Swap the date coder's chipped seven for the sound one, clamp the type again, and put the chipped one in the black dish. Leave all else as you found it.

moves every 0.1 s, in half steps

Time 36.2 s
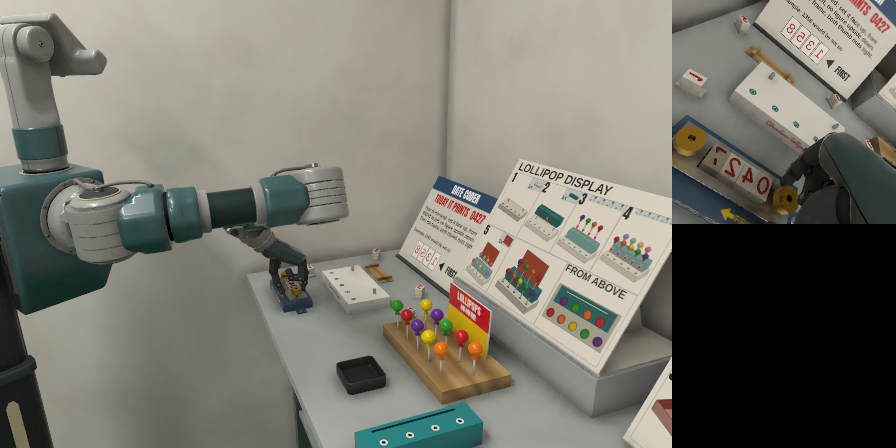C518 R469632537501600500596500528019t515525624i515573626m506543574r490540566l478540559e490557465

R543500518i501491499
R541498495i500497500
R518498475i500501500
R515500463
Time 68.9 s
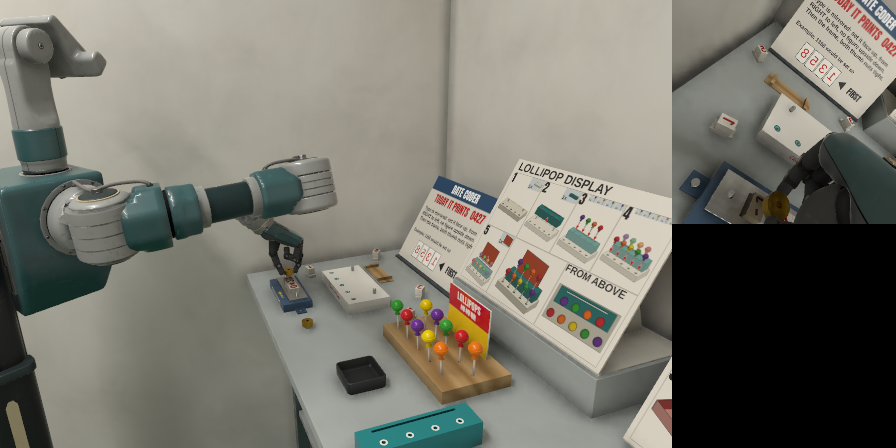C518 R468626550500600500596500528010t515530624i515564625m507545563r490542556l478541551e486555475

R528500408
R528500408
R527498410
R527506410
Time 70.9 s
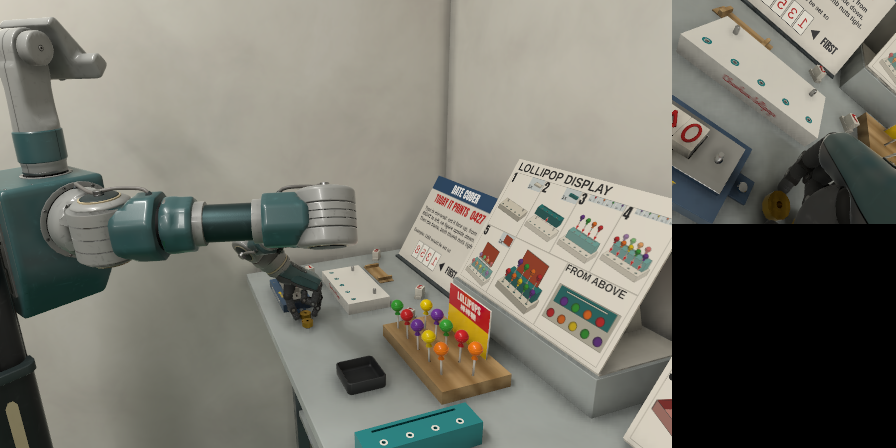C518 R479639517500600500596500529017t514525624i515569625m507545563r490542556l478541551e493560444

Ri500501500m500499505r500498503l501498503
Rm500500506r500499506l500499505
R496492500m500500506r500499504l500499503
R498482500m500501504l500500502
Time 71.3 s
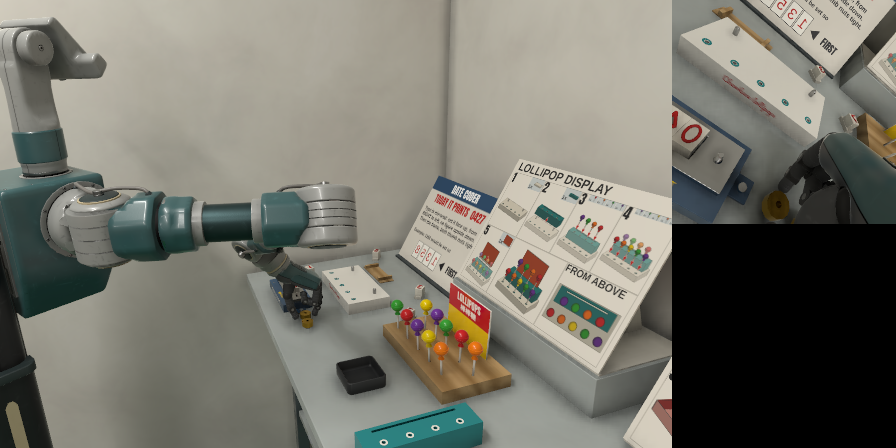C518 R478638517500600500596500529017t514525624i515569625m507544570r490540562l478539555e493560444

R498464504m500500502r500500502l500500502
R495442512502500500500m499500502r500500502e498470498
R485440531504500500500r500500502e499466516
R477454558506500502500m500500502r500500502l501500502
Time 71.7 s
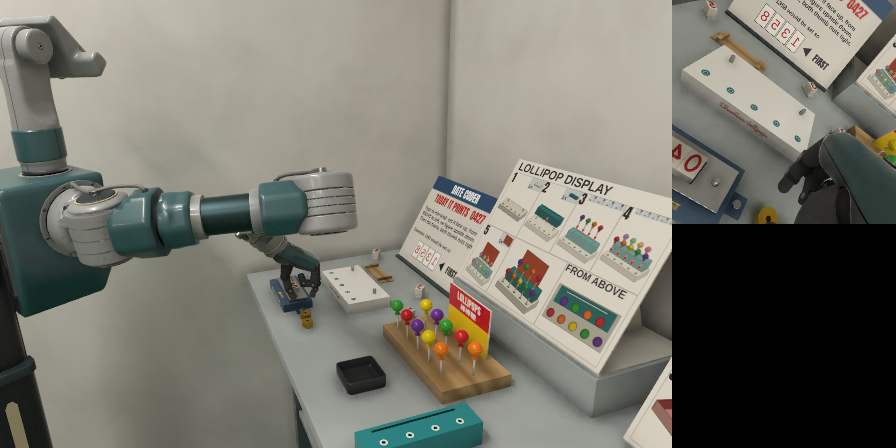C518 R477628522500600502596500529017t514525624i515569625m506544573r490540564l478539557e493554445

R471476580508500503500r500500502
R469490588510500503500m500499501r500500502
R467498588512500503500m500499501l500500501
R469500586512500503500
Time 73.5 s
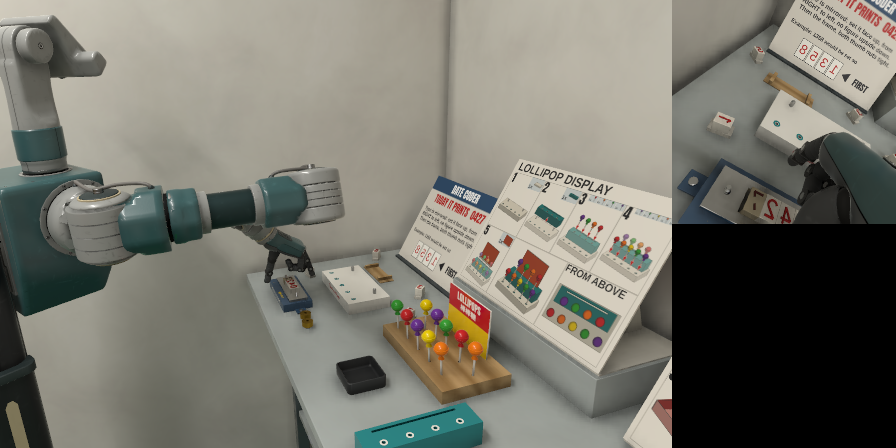C518 R468630550496599513596500528068t516490624i515604624m506543574r490540566l479539560e488558469

hold
Rt500502501i500498501
R498502500t500512501i500487502
R498504500t500511501i500482498
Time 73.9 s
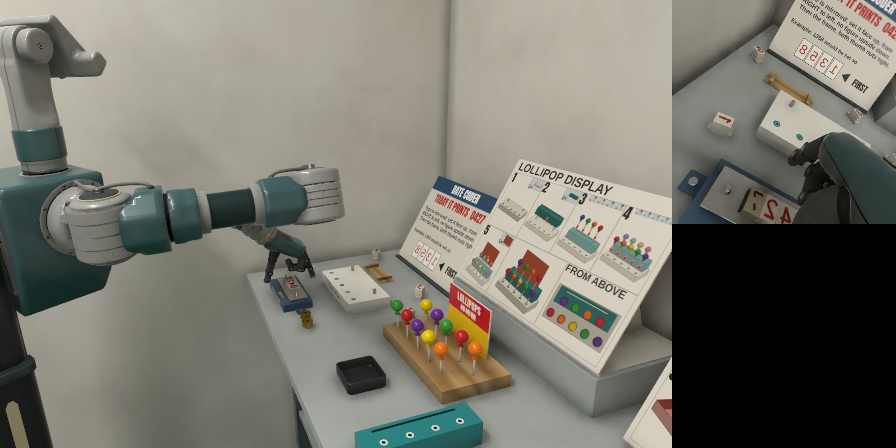C518 R468630550496599513596500528065t515492624i515601625m506543574r490540566l479539560e488558469

R498508500t500511500i500487496
R496508500t500508497i500492491
R496508500t500511491i500496493
R496508500t500507491i500496492
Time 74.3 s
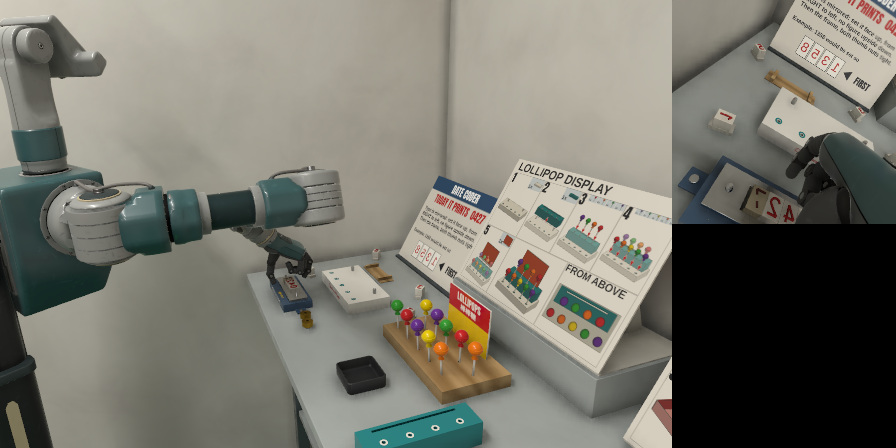C518 R468631550496599513596500529041t516507621i515584617m506543574r490540566l479539560e488559470

R498508500t500502495i500497494
R498508500t500503493i500498497
R498508498t500505498i500497500m500500499r500500499l500500499
R496508498t500501496i500500499m500501500r500501500l501500500
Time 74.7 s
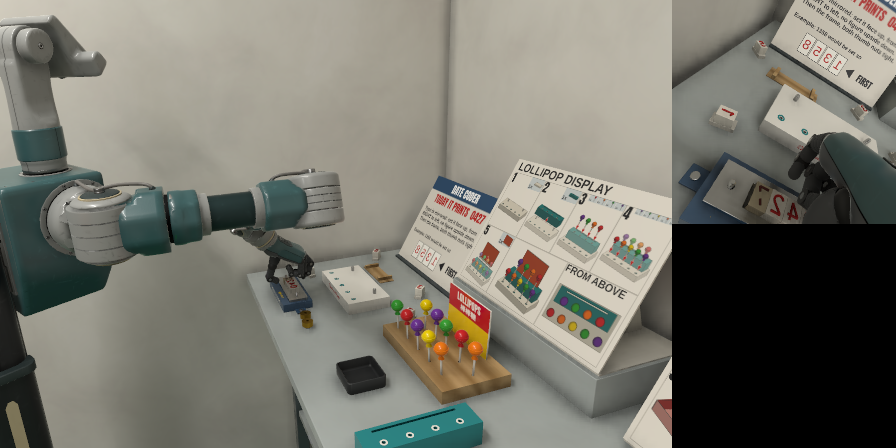C518 R468634550496599513596500529034t516513612i515580612m506543574r490540566l478539559e488560470

R498508500t499502500i500497499
R498508500t500506500i501493498m500500498r500500498l500500498
R498510500t500500498i500501500m500499500r500499500l500500501
R496512500m500500501r500500501l500500501
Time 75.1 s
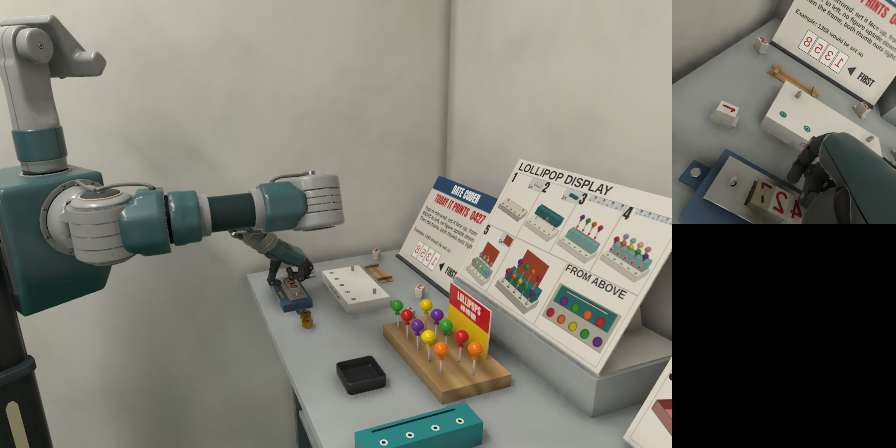C518 R468636549496599513596500528028t515517612i516576610m506543573r490540565l479539558e488561470

R496512500
R498514500
R498510500
hold
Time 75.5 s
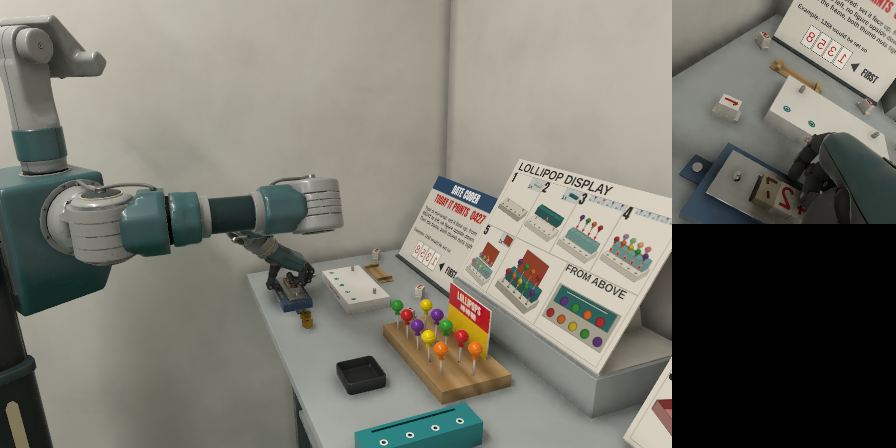C518 R468638549496599513596500528033t515514610i515580611m506544574r490540566l479539560e488563470

hold
Rt501503497i501497497
Rt501504497i501496497
Rt501505498i501496498
Rt500504499i500497499
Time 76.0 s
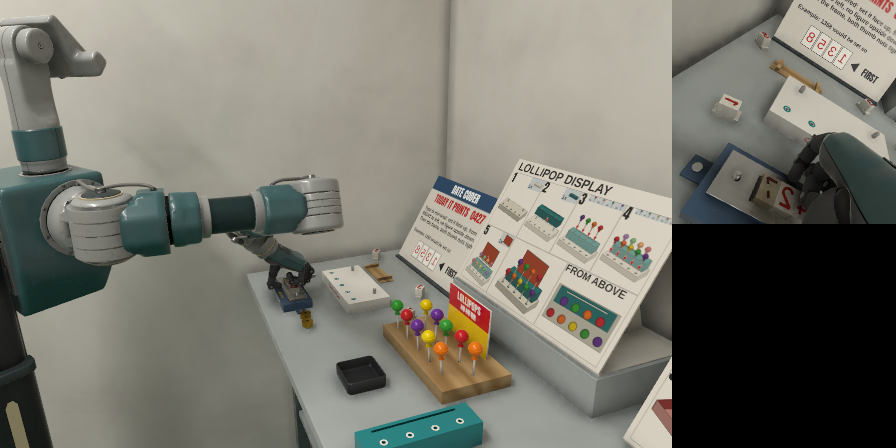C518 R468638549496599513596500528027t516518607i516576608m506544574r490540566l479539560e488563470

Rt500505500i500495500
Ri500495500
Rt500501499i500498499
Rt500504498i501494497m500500498r500500497l500500498
Rt500508497i501491496m500500497
Rt501510498i502490497m500500497r500500497l501500497
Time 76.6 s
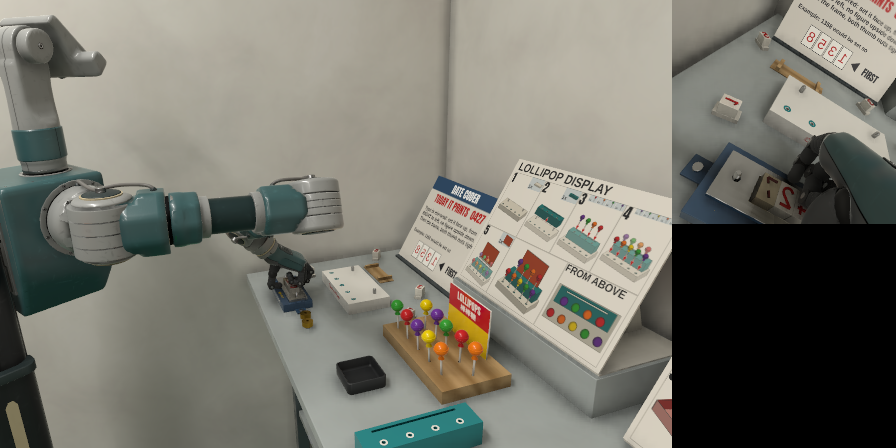C518 R468638549496599513596500528025t516519607i516575608m506544572r490540564l479539558e488563470

Rm500500497r500500497
Rm500500497r500500497l501501498
Rm500500497r500500497l500500498
Rm500500497r500500497l500500498
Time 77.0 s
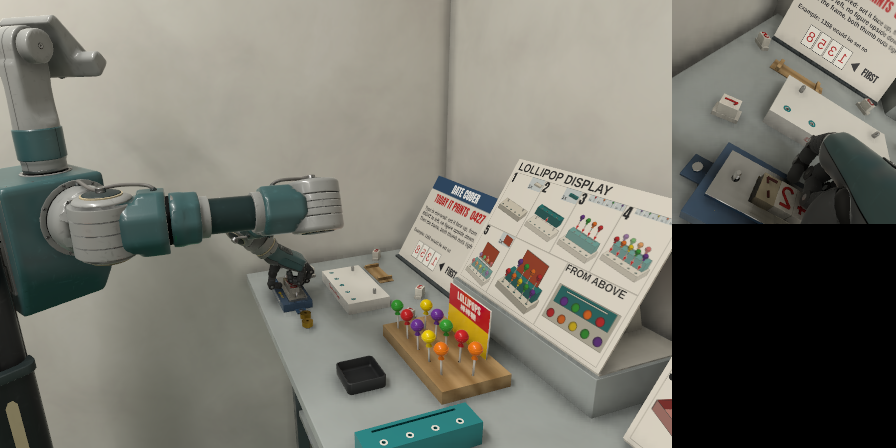C518 R468638549496599513596500528025t517519607i517575608m506544568r490540560l479540555e488563470

hold
Rm500500497r500501497l500501498
R498496500
R498494500m500500497l500501498
R498490502t500510497m500501498r499501499l500501498
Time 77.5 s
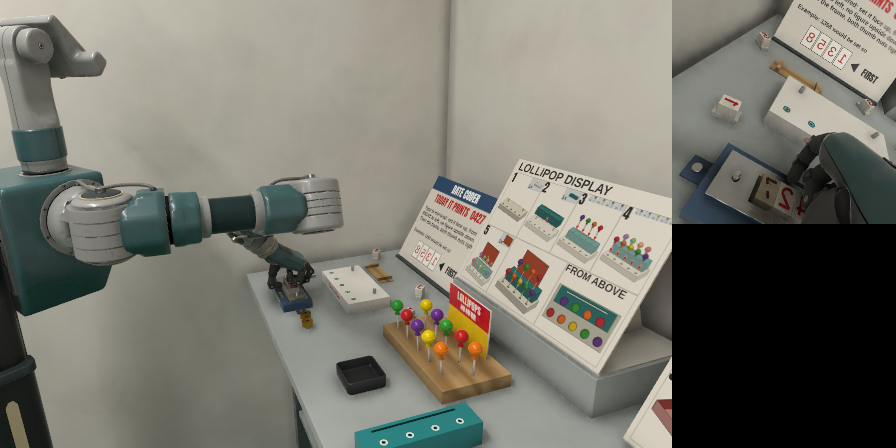C518 R468638549496599513596500528025t517519607i517574608m506544564r491541557l479541552e488563470

R498486500
R498486500
R498486500r500501499
R498488500
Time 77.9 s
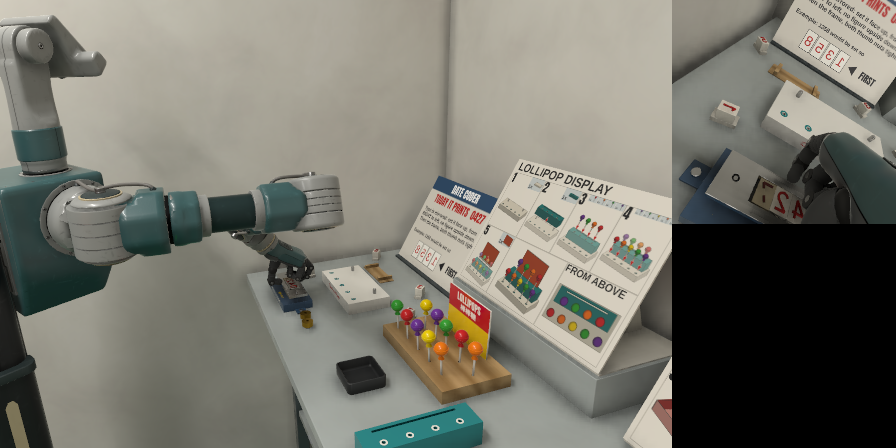C518 R468636550496599513596500529026t517519607i517575608m506545563r490542557l478542551e488561470

R498488500
R498488500
R498486500
R498488500
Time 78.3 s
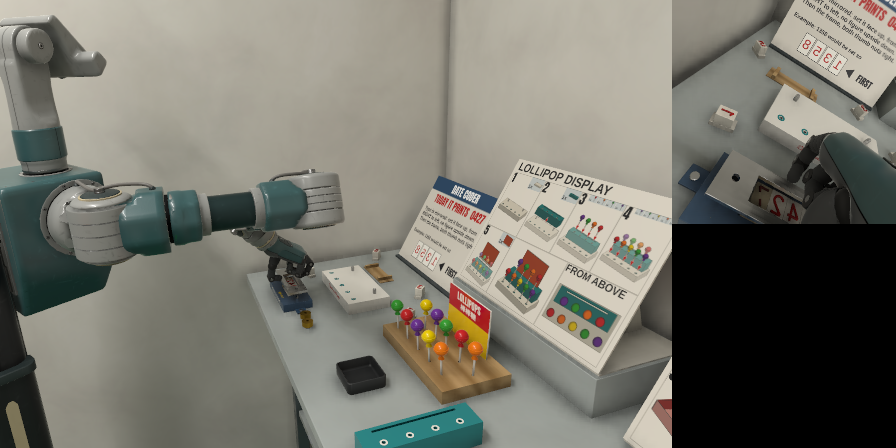C518 R468633550496599513596500528026t517519607i517575608m506545563r490542556l478542551e488560470

hold
hold
hold
R496490500
R498478500
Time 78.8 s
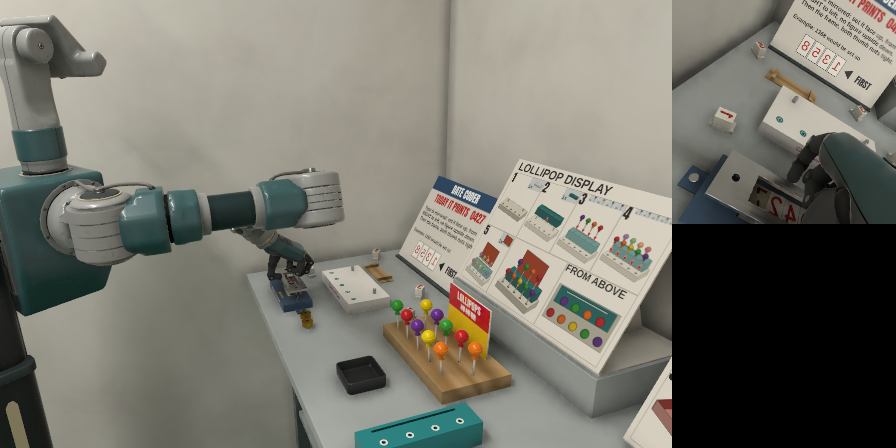C518 R468632550496599513596500528026t517519607i517575608m506545563r490542556l478542551e488559469

R506454504
R519436512
R548444526e501468492
R575466540e500478494
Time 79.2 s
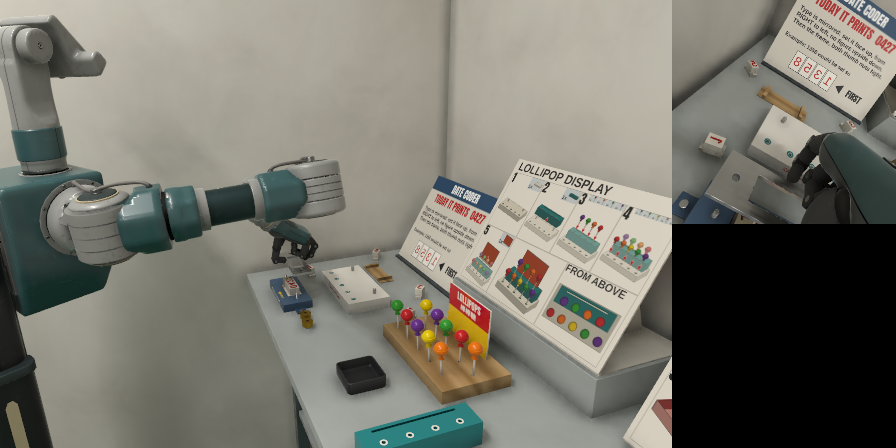C518 R473621553496599513596500528026t517519607i517575608m506545563r490542556l478542551e489554468

R588486547
R592496548500500498500
R592498548
R590498547
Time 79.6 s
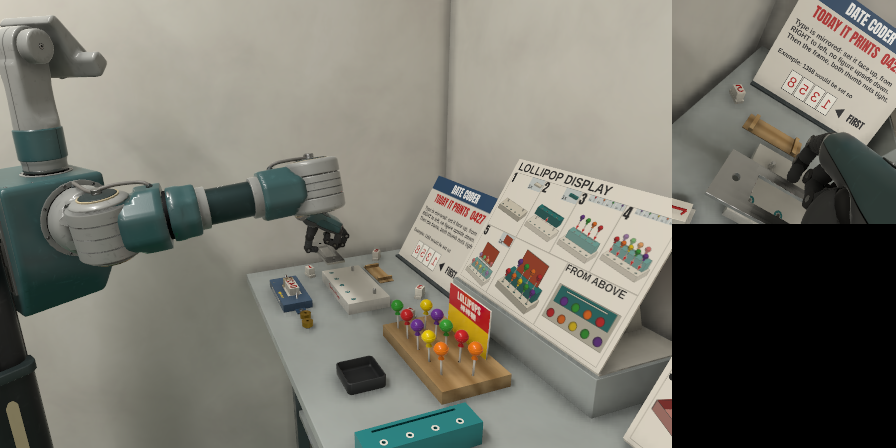C518 R494619563496599513596500529026t517519607i517575608m506545563r490542556l478542551e488553469

R590498547500500498500
R590502547
R590508549
R586518547
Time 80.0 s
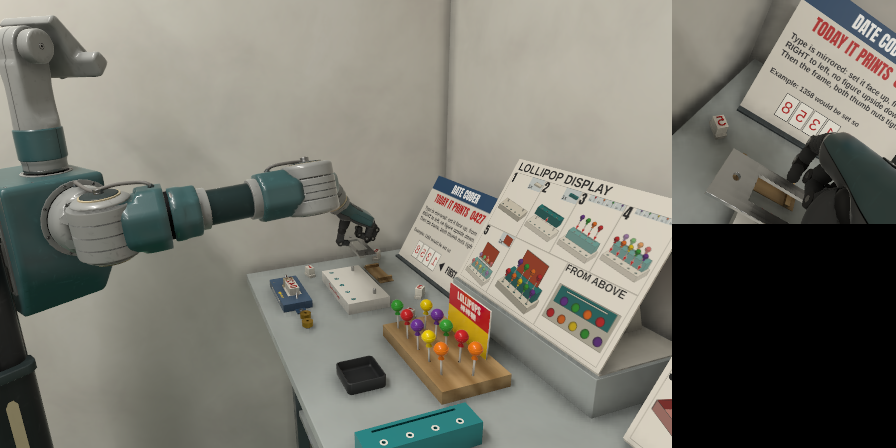C518 R514620573496599512596500529026t517519607i517575608m506545563r490542556l478542551e485557478

R569544538500502496500
R548568526
R525568514
R508554505502500498500
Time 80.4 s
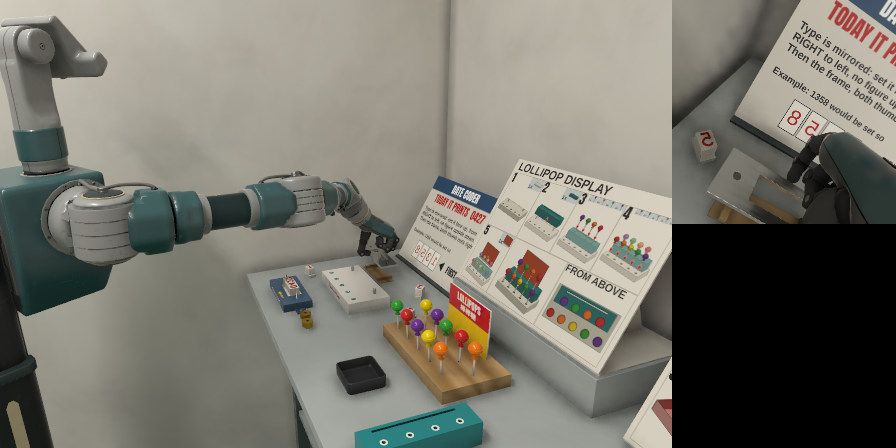C518 R526632579497599512596500528026t517519607i517575608m506545563r490542556l478542551e479566488

R498530500
hold
hold
hold
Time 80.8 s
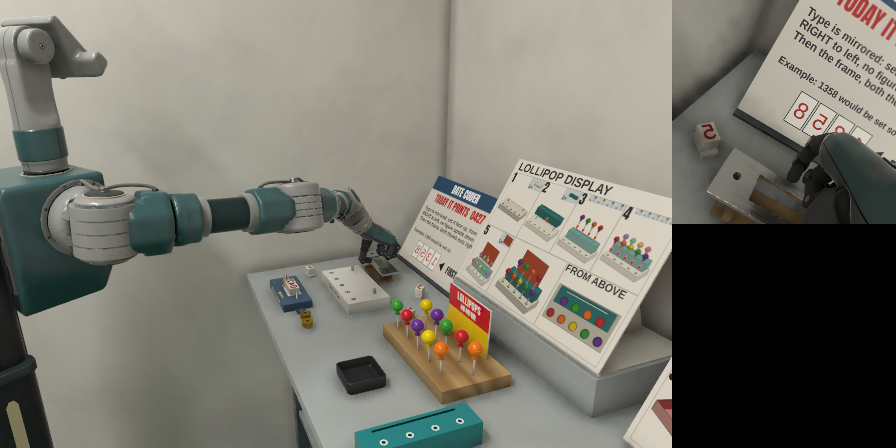C518 R526636579498599513596499528026t517519607i517575608m506545563r490542556l478542551e478568488

hold
hold
R494498498
hold
hold
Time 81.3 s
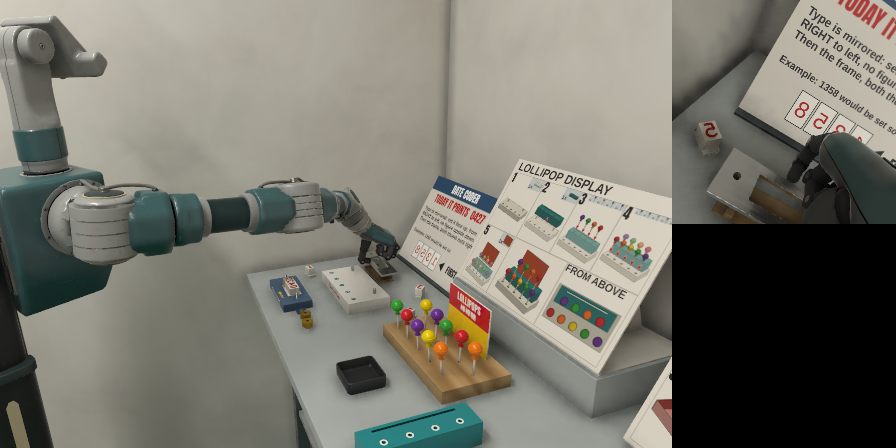C518 R526636579498599513596499528026t517519607i517575608m506545563r490542556l478542551e478568488

hold
R498500500
R496504500
R496508498
R496508498
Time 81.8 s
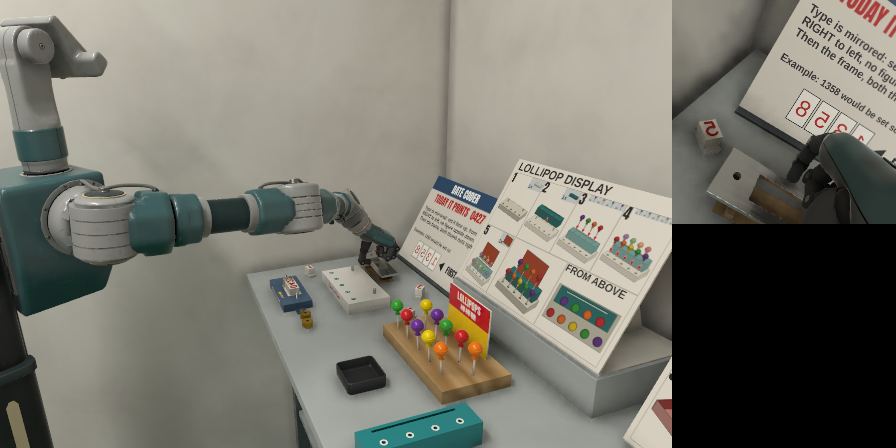C518 R526637579498599513596499528026t517519607i517575608m506545563r490542556l478542551e478569488

R498506498
R496506498
R496508498
R496508500
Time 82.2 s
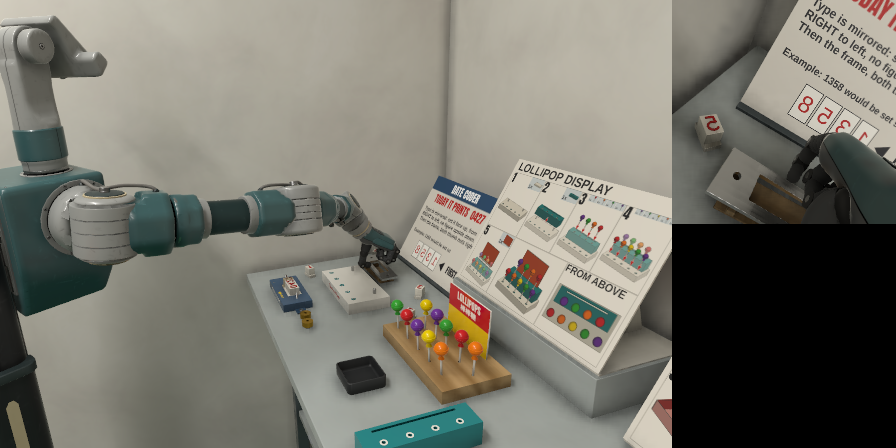C518 R526639579498599513596499528026t517519607i517575608m506545563r490542556l478542551e478570488

R496498500
hold
hold
hold
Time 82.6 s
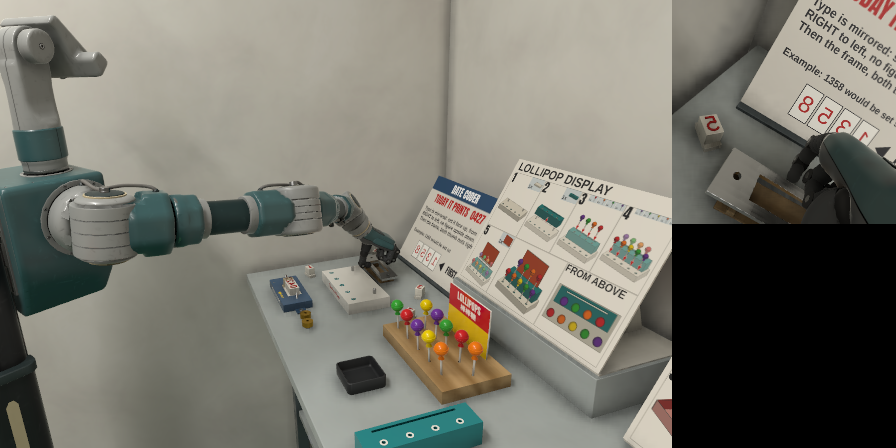C518 R526639579497599513596499528026t517519607i517575608m506545563r490542556l478542551e478570489

hold
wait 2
R500498500
R506498500
R508498503
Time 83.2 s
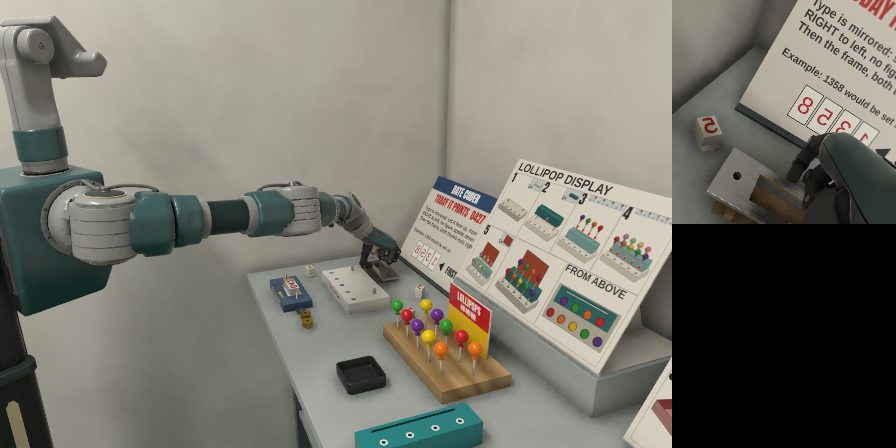C518 R527639580497599513596499528026t517519607i517575608m506545563r490542556l478542551e477570489

R506498502
R502502500
R498506498
R496508498
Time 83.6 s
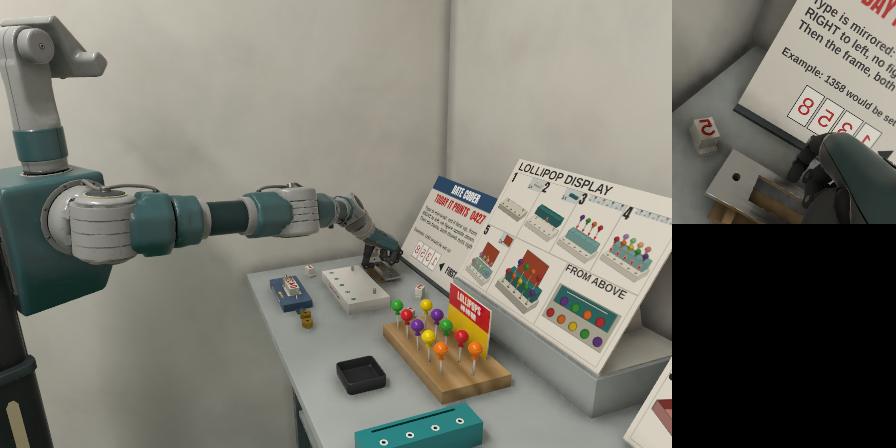C518 R528640580498599513596499528026t517519607i517575608m506545563r490542556l478542551e476571490

R496510498
R496508500
R496498498
Rt502509498r500501500
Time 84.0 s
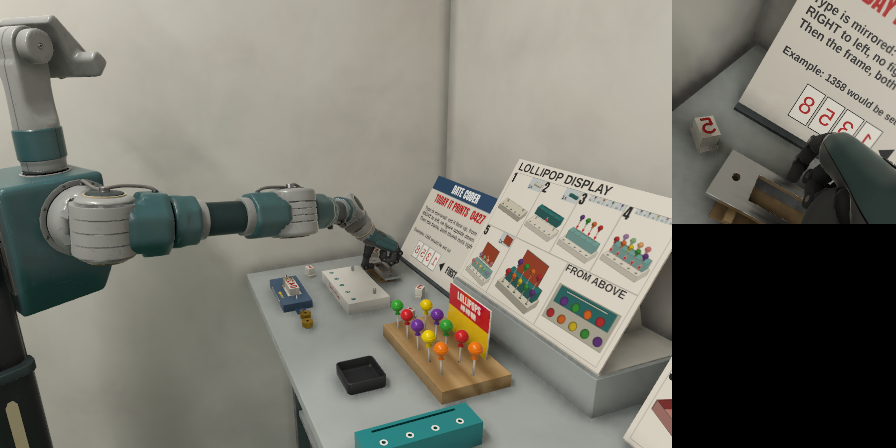C518 R528640580498599513596499528026t517519607i517575608m506545563r490543556l478542551e476572491

hold
hold
R496498500
hold
